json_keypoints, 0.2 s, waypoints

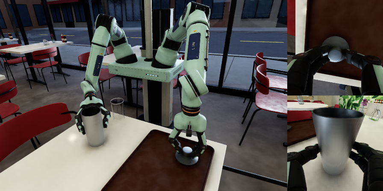R 734 112 833, 65 68 -34, 72 -69 0, 72, tips 0 -48 176, 15 48 178, -15 47 178. L 652 526 800, 0 0 -100, 30 -95 0, 28, tips 0 28 176, 15 -22 178, -15 -24 178. Camera 1180 653 1299, -77 -46 -44, -50 87 -4
{"right": {"points": [655.7, 29.9, 874.1, 700.1, 143.5, 833.2, 767.0, 79.7, 833.0], "thumb": [0.0, -47.8, 175.6], "index": [15.2, 47.6, 178.2], "middle": [-15.2, 46.6, 178.1]}, "left": {"points": [652.3, 526.6, 919.5, 659.4, 503.4, 799.6, 645.0, 549.3, 799.5], "thumb": [0.0, 27.9, 176.2], "index": [15.2, -21.5, 177.9], "middle": [-15.2, -23.9, 178.3]}}

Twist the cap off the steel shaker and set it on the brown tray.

{"right": {"points": [655.6, 30.0, 874.1, 705.5, 138.3, 833.1, 761.6, 84.8, 833.2], "thumb": [0.0, -23.2, 171.0], "index": [15.2, 27.1, 174.9], "middle": [-15.2, 26.4, 174.8]}, "left": {"points": [652.2, 526.4, 920.0, 657.2, 510.3, 800.0, 647.3, 542.0, 799.9], "thumb": [0.0, 11.7, 171.1], "index": [15.2, -11.8, 174.8], "middle": [-15.2, -8.8, 173.3]}}
